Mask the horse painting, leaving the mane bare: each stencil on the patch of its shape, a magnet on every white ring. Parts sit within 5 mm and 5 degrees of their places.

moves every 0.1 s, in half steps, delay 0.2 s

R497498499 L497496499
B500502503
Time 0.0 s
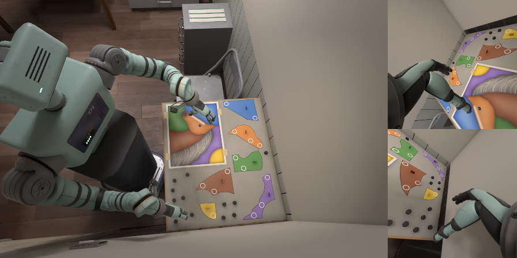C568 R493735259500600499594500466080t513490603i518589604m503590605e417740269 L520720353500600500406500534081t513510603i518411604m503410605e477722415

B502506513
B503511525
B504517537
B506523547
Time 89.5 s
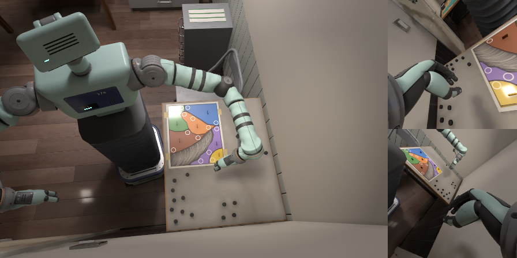C568 R393693267500600499600500504015t513525605i518553605m503554605e308677289 L544745307500600499590500543015t512474604i518447605m503447605e543702380

hold
hold
hold
Lt500503501i500497501m501499501
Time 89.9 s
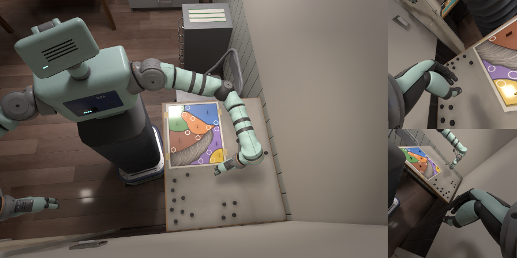C568 R393695263500600500600500504015t513525605i518553605m503554605e308677288 L544746303500600501590500543015t512474604i518447605m503447605e543702380

R499500496 Lt500511502i501487502m501492502
Lt500524502i501474502m501480503
Lt501530499i502471499m501472501
Lt501526497i501479497m502473498
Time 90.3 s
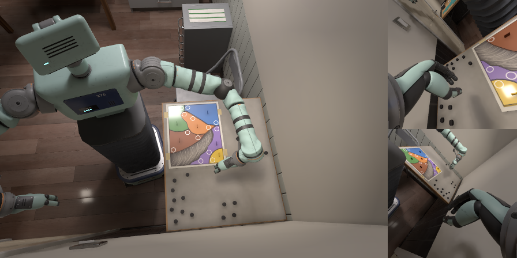C568 R393694264500600500600500504015t513525605i518553605m503554605e309677288 L544746305500600500590500543022t512478605i518442606m504444606e543702380

L498496504i501489497m501482497
Lt500507498
hold
hold
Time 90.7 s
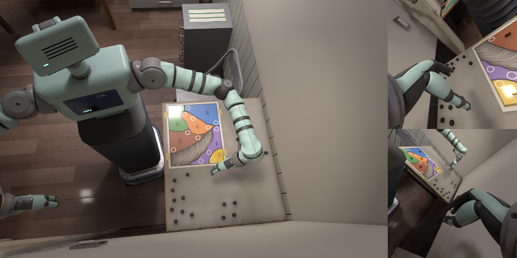C568 R393694264500600500600500504015t513525605i518553605m503554605e308677289 L544746304500600500590500543081t513508604i520414605m505413606e543702380

hold
L498496501500498500500t500498501i500501500m500501500
L500502493500490500500t500489501i500506500m500507500
L502510482500482500500t500484501i500511500m500512500
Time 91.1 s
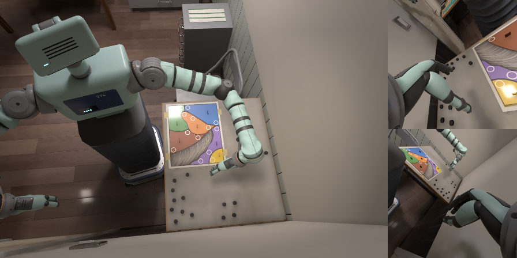C568 R393695264500600500600500504015t513525605i518553605m503554605e309677288 L544746304500600500590500543081t513511603i520413605m505410605e543702380

L505520465498470501500t500486500m500513500
L507528449498458501500t500489500i500510499m500512500
L508538434499448498500t500488500i500512500m500512500
L513546423499440498500t500487500i500513500m500512500
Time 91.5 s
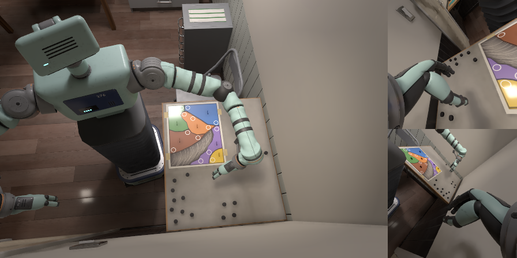C568 R393694264500600500600500504015t513525605i518553605m503554605e309677288 L545749300499600500583501555061t513496604i520423605m505421605e542705378

L513554416497438499500t500495500i500511500m500512500
L514556413496440498500t500497500i500505500m500505500
L512556424496446498500t500497500i500503500m500504500
L507552439496454498500
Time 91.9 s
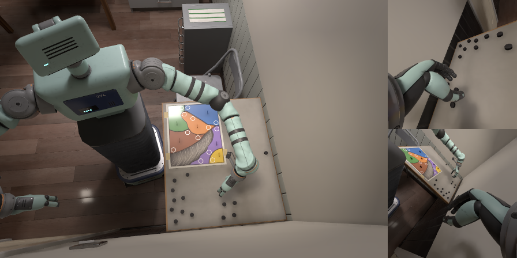C568 R393694264500600500600500504015t513525605i518553605m503554605e309677288 L548760283499600500553501585035t513484605i520437605m505436605e538712369

L506540459496466498500i500502500m500502500
L505526475499480498500i500501500
L502514489499490498500t500497500i500502500m500501500
L498502497t500499500i500499500
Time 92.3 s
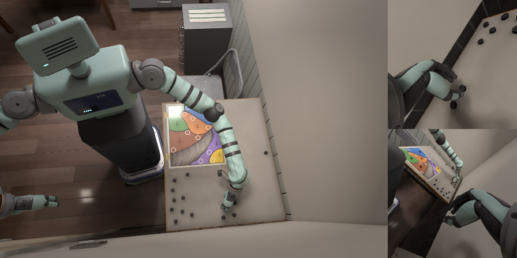C568 R393694264500600500600500504015t513525605i518553605m503554605e308677288 L551772269499600498521502598029t513482605i520440605m505440605e533717360

L498498501i500499500
Lt500501500
hold
hold
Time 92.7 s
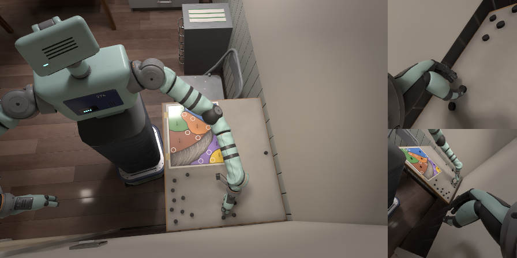C568 R393694264500600500600500504015t513525605i518553605m503554605e308677289 L551774267500600498517502599027t513480605i520440605m505441605e532718358

L501508502
L502518503
L502522503
L502522503
L502518503
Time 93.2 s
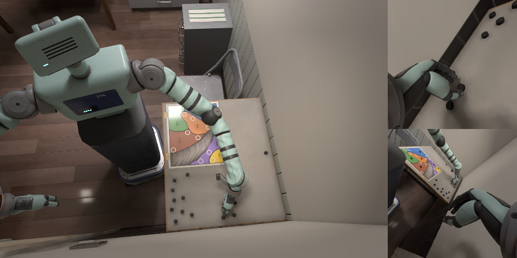C568 R393694264500600500600500504015t513525605i518553605m503554605e308677289 L552777267500600498517502599028t513481605i520440605m505441605e531719357

L499514503
L498506501
hold
L499502503
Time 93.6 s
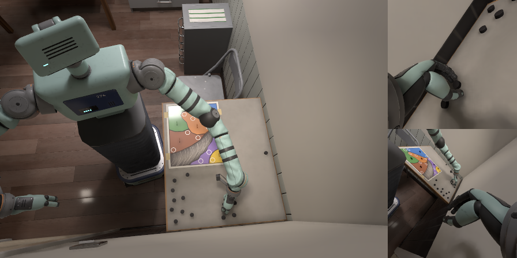C568 R393694264500600500600500504015t513525605i518553605m503554605e308677289 L552781267500600498517502599028t513481605i520440605m505441605e529721356

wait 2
L499498503t500495500i500505500m500505500
L499494503
L499492503t500495500i500505500m500505500
Li500502500m500501500
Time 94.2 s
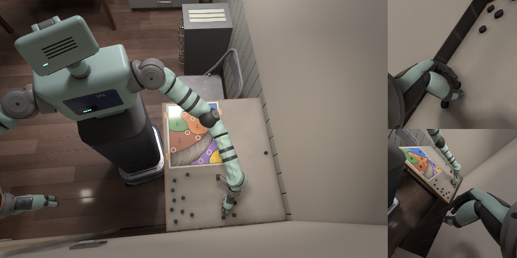C568 R393694264500600500600500504015t513525605i518553605m503554605e309677288 L552781267500600498517502599027t513481605i520441605m505442605e529721355

Lt500496499i500502499m500502499
L498496501t500499500i500502500m500502500
Lt500496499i500502500m500502500
Lt501490498i499505499m500504499
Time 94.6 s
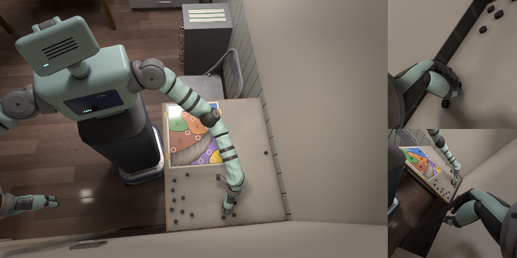C568 R393694264500600500600500504015t513525605i518553605m503554605e308677289 L552781268500600498517502599017t513476604i520446605m505446605e529721356

L498494501t502484495i499507498m500506497
L499488503m500507497
L498478504t501487495i499508497m500508497
L495466513500506500500t501489497i499508498m500507498
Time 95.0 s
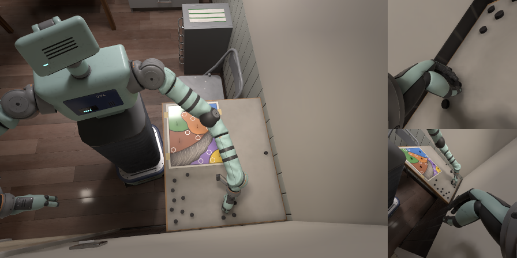C568 R393694264500600500600500504015t513525605i518553605m503554605e308677289 L552780267500600498517502599012t513472604i520448605m505448605e529720356

L491456526500512500500t500490497i499507498m500506498
L483460543500520500500i499506498m500505498
L477470559500528500500t500492498i499504499m500503499
L472480577501532502500t500494498i499502499m500502499
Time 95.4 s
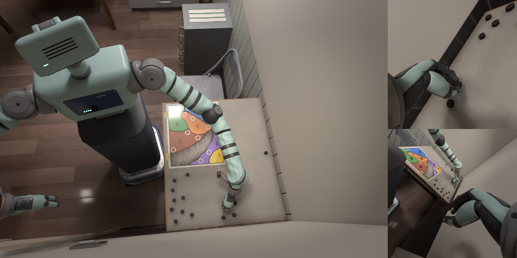C568 R393694264500600500600500504015t513525605i518553605m503554605e308677289 L551774270500600498521502598012t513473604i520448605m505449605e532718360

L469488589501536502500t500496499m500501500
L464492597501540502500t500497499i500501499
L462494601501540502500
L462496601501540502500i500502500m500502499
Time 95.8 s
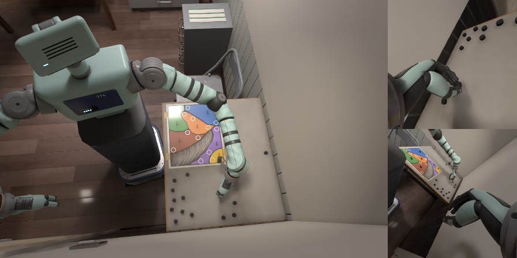C568 R393694264500600500600500504015t513525605i518553605m503554605e308677289 L545770286500600498543502590013t513473604i520448605m505448605e537717376

R498498501 L462498601501540502500t501493498i499504499m500504498
L461498603501540502500t501491498i499505499m500505498e504474570
L461498603501540502500e502470567
L463498602501540502500
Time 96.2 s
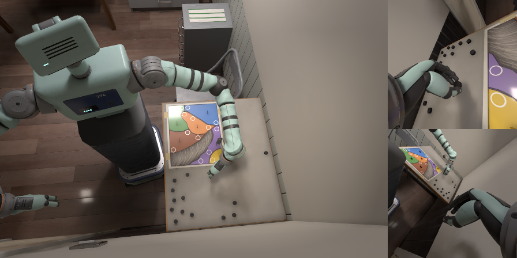C568 R393694264500600500600500504015t513525605i518553605m503554605e309677288 L537769307500600498568502573013t513474604i520448605m505448605e539713393

L463498602501540502500t501493498i500503499m500503499
L462500601501538502500t500495498i500502499m500502499
L461504599501538502500t500497499i500501500m500501499
L467516587501534502500t500498499
